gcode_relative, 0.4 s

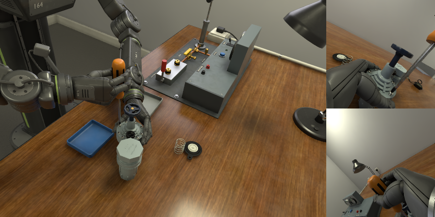R 565 -207 247, 5 99 -11, 100 -5 6, 11, tips 13 29 103, 20 52 105, 5 52 105, -9 35 47, -18 35 43. L 601 -223 70, 8 -95 -31, -100 -8 -1, 71, tips 12 1 104, 18 -86 105, 3 -78 106, -11 -77 103, -23 -77 90. Camera 840 -581 566, -29 69 -67, 87 49 12

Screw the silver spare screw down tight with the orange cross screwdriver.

T1 G91 G1 X2.3 Y2.1 Z0.3 A0.5 B0.3 C-13.0 S0.0
T2 G91 G1 X-0.1 Y-0.1 Z0.0 A0.0 B0.0 C0.0 S55.8
